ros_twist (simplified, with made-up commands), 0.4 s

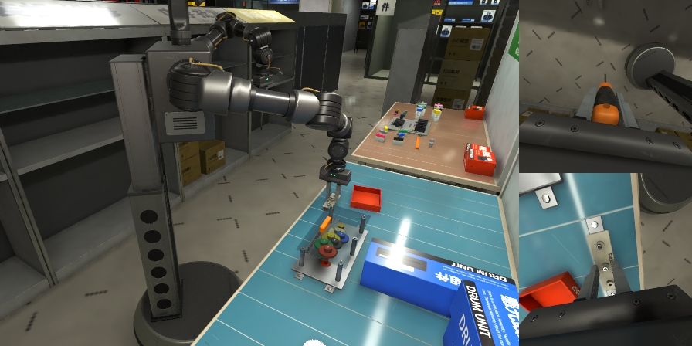R 587 -124 24, 1 0 -100, -75 67 -1, 24. L 400 380 290, 0 0 -100, -69 -72 0, 33. Base. Camera 83 -1112 661, 18 87 -45, 98 -20 2

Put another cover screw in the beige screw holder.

right_twist: {linear: {x: 0.001, y: 0.000, z: 0.027}, angular: {x: 0.00, y: 0.00, z: 0.00}}
right_gripper: {position: 0.024}
left_twist: {linear: {x: 0.000, y: 0.000, z: 0.000}, angular: {x: 0.00, y: 0.00, z: 0.00}}
left_gripper: {position: 0.001}
cmd_vel: {linear: {x: 0.000, y: 0.000}, angular: {z: 0.000}}
